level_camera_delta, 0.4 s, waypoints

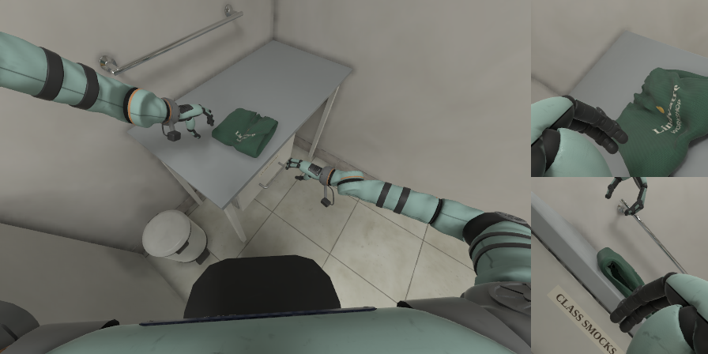R 106 557 347, -46 82 33, -67 -57 49, 40, tips 13 13 105, 17 66 105, 4 66 105. L -191 408 416, 10 99 14, -57 17 -81, 45, tips 12 -10 104, 18 -68 105, 3 -68 105. Base. Head -3 52. Camera 732, 1 86 51, 100 -1 0

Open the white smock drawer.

R455588533506500509499t500500500i500500500m500500499 L500500500500500500501t500500500i500500500m501500500 B500500500
